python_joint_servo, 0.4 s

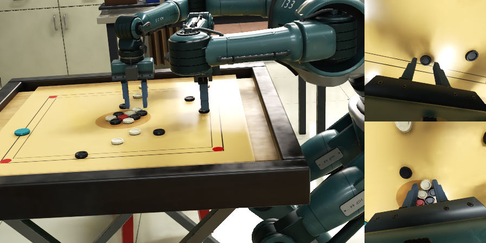R joints 90 19 -91 79 -90 88 -30, 520 -64 23, 1 0 -100, -100 0 -1, 37. L joints 89 13 -90 111 89 -90 98, 333 -22 26, 0 0 -100, 0 -100 0, 42. Torso joints 162. Base. Camera 330 1510 527, 4 -94 -34, -100 -2 -7
right.servo_j([1.570, 0.339, -1.590, 1.378, -1.570, 1.544, -0.527])
right.gripper.move(0.037)
left.servo_j([1.559, 0.222, -1.571, 1.937, 1.562, -1.571, 1.715])
left.gripper.move(0.042)
torso.move(0.162)
base.move(0.000, 0.000, 0.000)

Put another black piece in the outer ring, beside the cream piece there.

right.servo_j([1.582, 0.359, -1.580, 1.291, -1.559, 1.561, -0.789])
right.gripper.move(0.042)
